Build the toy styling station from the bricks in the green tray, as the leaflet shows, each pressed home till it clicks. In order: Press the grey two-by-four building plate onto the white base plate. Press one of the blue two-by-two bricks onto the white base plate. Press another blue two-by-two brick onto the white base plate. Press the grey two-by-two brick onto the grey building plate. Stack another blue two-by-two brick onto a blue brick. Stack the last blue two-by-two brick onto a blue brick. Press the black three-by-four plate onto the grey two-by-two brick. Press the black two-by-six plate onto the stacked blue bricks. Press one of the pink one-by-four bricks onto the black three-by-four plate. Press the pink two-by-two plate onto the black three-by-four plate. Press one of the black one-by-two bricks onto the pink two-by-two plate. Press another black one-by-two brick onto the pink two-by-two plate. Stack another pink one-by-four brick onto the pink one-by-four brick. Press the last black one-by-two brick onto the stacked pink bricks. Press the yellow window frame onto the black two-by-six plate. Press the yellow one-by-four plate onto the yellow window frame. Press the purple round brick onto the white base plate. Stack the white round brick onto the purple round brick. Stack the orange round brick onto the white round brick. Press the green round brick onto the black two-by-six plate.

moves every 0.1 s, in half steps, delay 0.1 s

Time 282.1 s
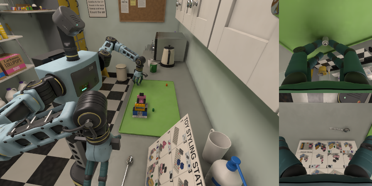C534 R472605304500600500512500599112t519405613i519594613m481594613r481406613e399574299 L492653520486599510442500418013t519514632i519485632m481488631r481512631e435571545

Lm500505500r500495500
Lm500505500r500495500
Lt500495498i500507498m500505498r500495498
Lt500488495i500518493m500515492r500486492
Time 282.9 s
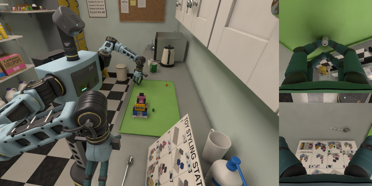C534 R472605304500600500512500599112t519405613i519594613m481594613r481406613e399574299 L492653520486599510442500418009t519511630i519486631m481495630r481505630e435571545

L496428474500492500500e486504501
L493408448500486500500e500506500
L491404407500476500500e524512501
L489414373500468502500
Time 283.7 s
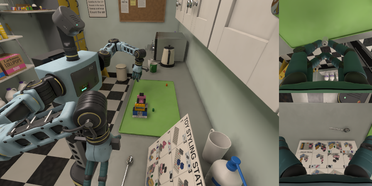C534 R472605304500600500512500599112t519405613i519594613m481594613r481406613e399574299 L491630494485599507464501407009t519511630i519486631m481495630r481505630e446574544

L482492325498454502500
L480498323498454500500
L482510323498454500500e651546387
L482524327496456500500e629544377
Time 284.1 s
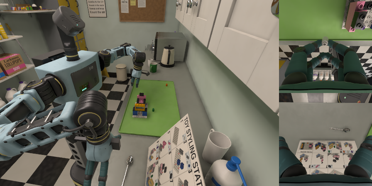C534 R472605304500600500512500599112t519405613i519594613m481594613r481406613e399574299 L488628461483599503492502400009t519511630i519486631m481495630r481505630e479584529

L485548349496460500500e599538382
L485566377496468500500
L489572421498478500500
L492564459
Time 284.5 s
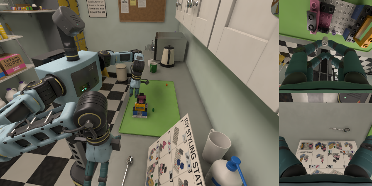C534 R472605304500600500512500599112t519405613i519594613m481594613r481406613e399574299 L486635438482598499512501401009t519511630i519486631m481495630r481505630e491589515

L495542486
hold
hold
hold
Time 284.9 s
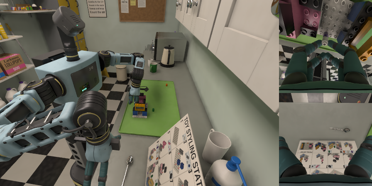C534 R472605304500600500512500599112t519405613i519594613m481594613r481406613e399574299 L486643433483598498517501401009t519511630i519486631m481495630r481505630e493593510

hold
L498502500502500500500
L498506500506500500500
L500508498510500501500
L500508498512500503500
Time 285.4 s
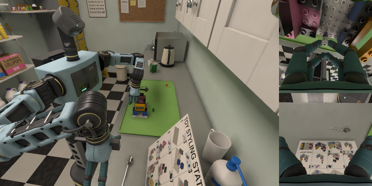C534 R472605304500600500512500599112t519405613i519594613m481594613r481406613e399574299 L485644432483598499517502401009t519511630i519486631m481495630r481505630e494593509

L498506498
L496506500t500483492i500529483
L496506500
L496506502
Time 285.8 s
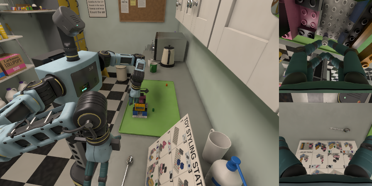C534 R472605304500600500512500599112t519405613i519594613m481594613r481406613e399574299 L485645432481598504517507402009t519511630i519486631m481495630r481505630e495594506

L498506502
hold
L500506504
L500508504
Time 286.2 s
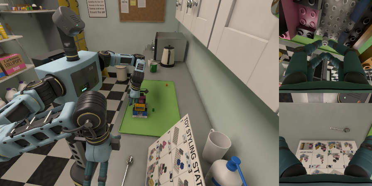C534 R472605304500600500512500599112t519405613i519594613m481594613r481406613e399574299 L485646432481598504517507402009t519511630i519486631m481495630r481505630e495594506

hold
hold
hold
L498496504490500499500
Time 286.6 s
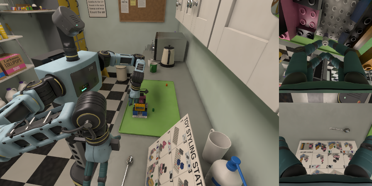C534 R472605304500600500512500599112t519405613i519594613m481594613r481406613e399574299 L485646432482598504517507402009t519512630i519487630m481495630r481505630e495595506

L498490504484500499500
L498490504484500501500
L498496504
hold
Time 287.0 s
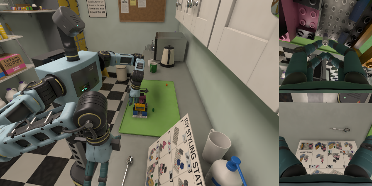C534 R472605304500600500512500599112t519405613i519594613m481594613r481406613e399574299 L485646432481598497517500401009t519512630i519487630m481495630r481505630e493594510

L498504502
L498504502
L498504502
L498504504
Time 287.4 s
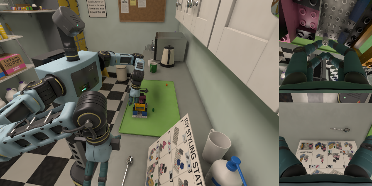C534 R472605304500600500512500599112t519405613i519594613m481594613r481406613e399574299 L485646432481598496517500401009t519512630i519487630m481495630r481505630e493594511

L498504504
hold
L500504502
hold
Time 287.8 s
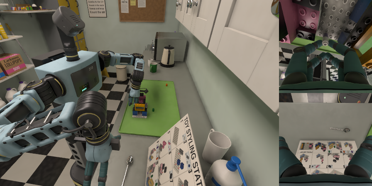C534 R472605304500600500512500599112t519405613i519594613m481594613r481406613e399574299 L485647432481598496517500401009t519512630i519487630m481495630r481505630e492594511

hold
hold
L498504504
L498506504
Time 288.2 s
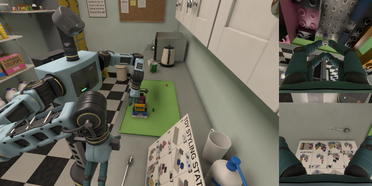C534 R472605304500600500512500599112t519405613i519594613m481594613r481406613e399574299 L485647432481598496517500401009t519512630i519487630m481495630r481505630e492594511

hold
L500508502i500527485
hold
hold
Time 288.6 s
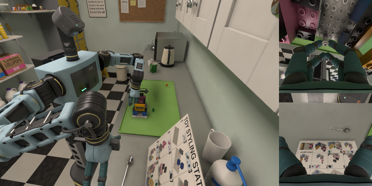C534 R472605304500600500512500599112t519405613i519594613m481594613r481406613e399574299 L485647432482598496517500401009t518512630i519487630m481495630r481505630e492594511

hold
L500504504t500487495i500521490m500519489r500481490
L500502504t500495498i500508497m500507497r500493497
Lt500501500i500499500m500499500r500501500
L498498502t500503500i500497500m500497500r500503500
L498478502t500505500i500495500m500495500r500505500
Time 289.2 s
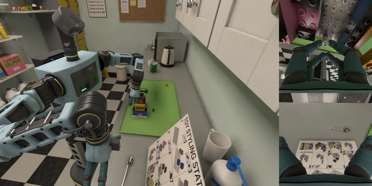C534 R472605304500600500512500599112t519405613i519594613m481594613r481406613e399574299 L485647432481598497517500401013t518514631i519485630m481493631r481507630e492595511

L500450504500498500500t500510500i500490500m500487500r500513500
L509414515500494500500m500487500
L522394529500484500500t500504500i500497500r500510500
L553398559500468500500m500494500
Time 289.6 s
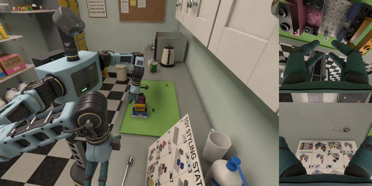C534 R472605304500600500512500599112t519405613i519594613m481594613r481406613e399574299 L487635434482598496520499402030t518523631i519477630m481481631r481519631e492590513

L581420587500452500500
L602448610502440500500
L611466621502434500500i500500501r500501501
L615482625502430500500
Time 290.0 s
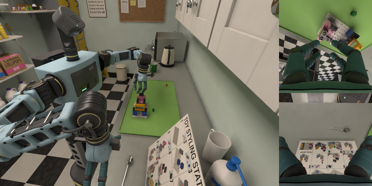C534 R472605304500600500512500599112t519405613i519594613m481594613r481406613e399574299 L502624450484598490549499413028t518522631i519478631m481479631r481521631e483584525

L615490625502430500500
L615498625502430498500
L615502625502430498500
L615506625502430498500
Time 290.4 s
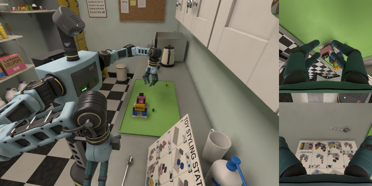C534 R472605304500600500512500599112t519405613i519594613m481594613r481406613e399574299 L519623467488598485576500435028t518522631i519478631m481479631r481522631e476583531

L615510625502430498500
L615516625504430498500
L613524625504430498500e517502489
L611538621504430496500e529504480
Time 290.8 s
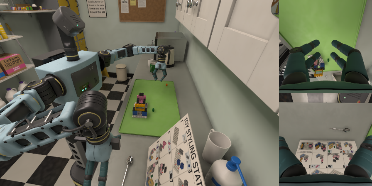C534 R472605304500600500512500599112t519405613i519594613m481594613r481406613e399574299 L539625488494598482596501471028t518522631i519478631m481479631r481522631e474582533

L607552617504434496500
L590568599504442496500
L571580580504454498500
L545578553504470496500
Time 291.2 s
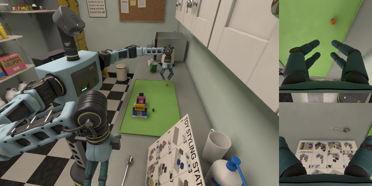C534 R472605304500600500512500599112t519405613i519594613m481594613r481406613e399574299 L558636508501598481600501510028t518522631i519478631m481479631r481522631e481585527

L524564529504482496500
L507540514
hold
hold
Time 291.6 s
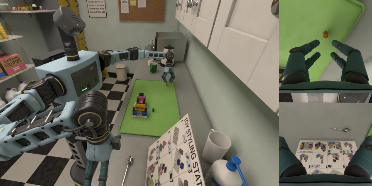C534 R472605304500600500512500599112t519405613i519594613m481594613r481406613e399574299 L561644512503598483598500518028t518522631i519478631m481479631r481522631e483587525

L498500500
hold
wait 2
L498506498
L498516498
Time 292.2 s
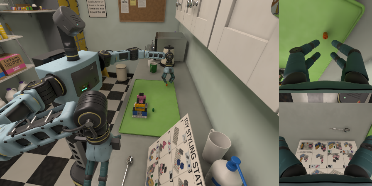C534 R472605304500600500512500599112t519405613i519594613m481594613r481406613e399574299 L561644512503599483598500518028t518522631i519478631m481479631r481522631e483587525

L498530498
L498538500
L498538500
L498530500
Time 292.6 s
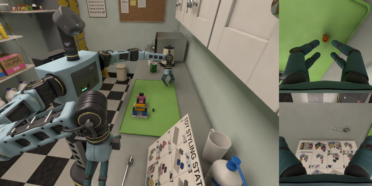C534 R472605304500600500512500599112t519405613i519594613m481594613r481406613e399574299 L562650511503599483598500518028t518522631i519478631m481479631r481522631e483589524

hold
L496506500
hold
hold
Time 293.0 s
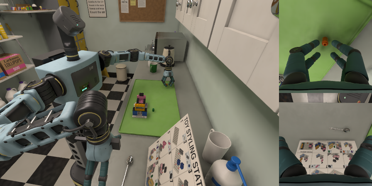C534 R472605304500600500512500599112t519405613i519594613m481594613r481406613e399574299 L561653511503599483598500518028t518522631i519478631m481479631r481522631e483590524

hold
Lt500496501i500506500m500504501r500494500
hold
Lt500496500m500504500r500494499
Lt500494500i500506500m500506500r500494500
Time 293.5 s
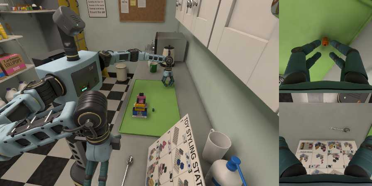C534 R472605304500600500512500599112t519405613i519594613m481594613r481406613e399574299 L561653511503599483598500518020t518519631i519482631m481481632r481517631e483590524

Lt500494500i500506500m500506500r500494500
Lt500495500i500506500r500495500
Lt500499500i500501500m500506500r500494500
Li500501499m500506500r500494500
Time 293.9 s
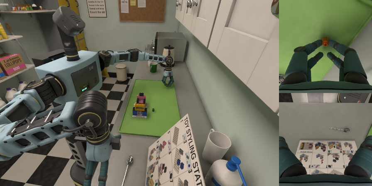C534 R472605304500600500512500599112t519405613i519594613m481594613r481406613e399574299 L561653511503599483598500518013t518514632i519486632m481488631r481511631e483590524

Lm500506500r500495500
Lm500506500r500495500
Lt500495498i500508497m500505497r500495497
Lt500487495i500519492m500515492r500485492
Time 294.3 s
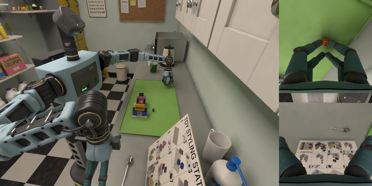C534 R472605304500600500512500599112t519405613i519594613m481594613r481406613e399574299 L561653511503599483598500518013t518515632i519485631m481493632r481506632e483590524

Lt500481491i500528485m500524484r500476484
Lt500480490i500530483m500526483r500475483
L498496500t500481491i500529484m500525484r500475484
L498482500500502500500
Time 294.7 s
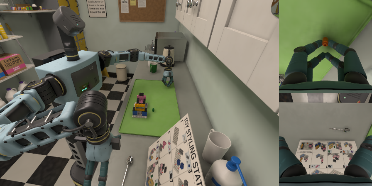C534 R472605304500600500512500599112t519405613i519594613m481594613r481406613e399574299 L561653511503599483598500518009t518512630i519487631m481494630r481504630e483590524

L494460496
L483430485500510500500
L468408470500520500500
L443398445498536500500
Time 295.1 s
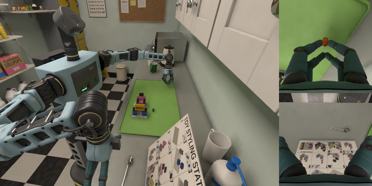C534 R472605304500600500512500599112t519405613i519594613m481594613r481406613e399574299 L560645510503599483599499515009t518512630i519487631m481494630r481504630e482588525

L420402421498550502500
L402418400500562502500
L392436389500570502500
L387454385500574502500
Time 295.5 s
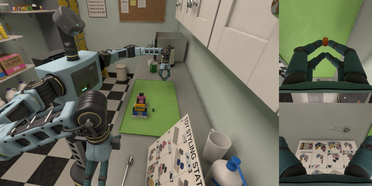C534 R472605304500600500512500599112t519405613i519594613m481594613r481406613e399574299 L548630497499599483599499486009t518512630i519487631m481494630r481504630e477584531

L383466381498578504500
L381476381498578504500
L379482379498578504500
L379490379498578504500e529500480
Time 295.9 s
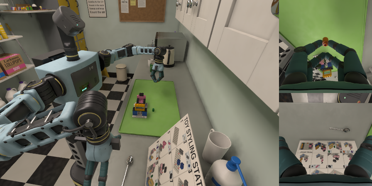C534 R472605304500600500512500599112t519405613i519594613m481594613r481406613e399574299 L526624475491599487580499440009t518512630i519487631m481494630r481504630e475582533

L379494379500580504500
L379500379500580504500
L379504379498578502500
L381516379498578502500
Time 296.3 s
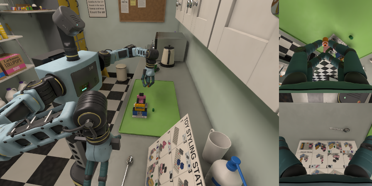C534 R472605304500600500512500599112t519405613i519594613m481594613r481406613e399574299 L506624454485599493546500411009t518512630i519487631m481494630r481504630e482583526

L385528383498574502500
L398550398498566504500
L417566419498552504500
L445568449498534502500e527528448
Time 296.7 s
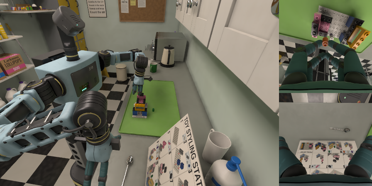C534 R472605304500600500512500599112t519405613i519594613m481594613r481406613e399574299 L490629438483599499511501401009t518512630i519487631m481494630r481504630e491587515

L469560474498518502500
L486538491
L494518500498502500500
hold
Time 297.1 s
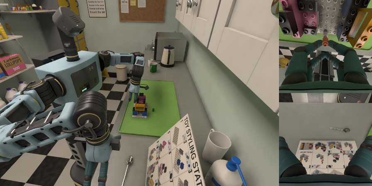C534 R472605304500600500512500599112t519405613i519594613m481594613r481406613e399574299 L485638433482598500500500400009t518512630i519487631m481494630r481504630e494591509

Lt500483492i500530483
hold
hold
L500506502
L502510500502500500500
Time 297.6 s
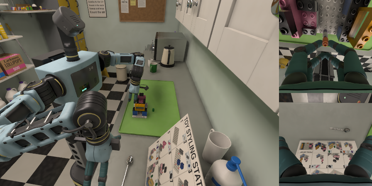C534 R472605304500600500512500599112t519405613i519594613m481594613r481406613e399574299 L485639433483598500500500400009t518512630i519487631m481494630r481504630e494592509

L502512500
L500508500
L498506502
L496506502
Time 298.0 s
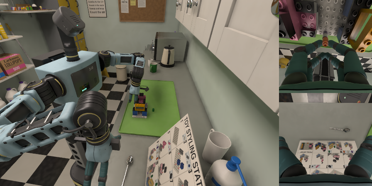C534 R472605304500600500512500599112t519405613i519594613m481594613r481406613e399574299 L486641433482598501500501400009t518512630i519487631m481494630r481504630e494592509

hold
L498506504
L498506504
L498508504
